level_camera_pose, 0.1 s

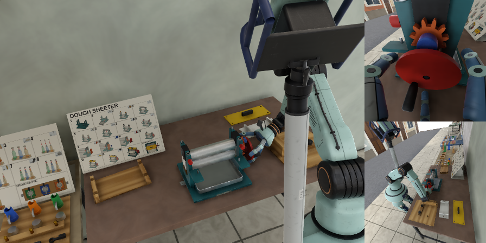R 202 889 1008, -83 35 -44, -22 51 83, 133, tips 0 -69 147, 74 43 145, -60 34 146. Base. Camera 978, -5 57 82, 100 10 0
R551722502417535456478551583133t500500500i500500500m500500500 B500500500

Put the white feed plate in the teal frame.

R555720504i501500500m500501501
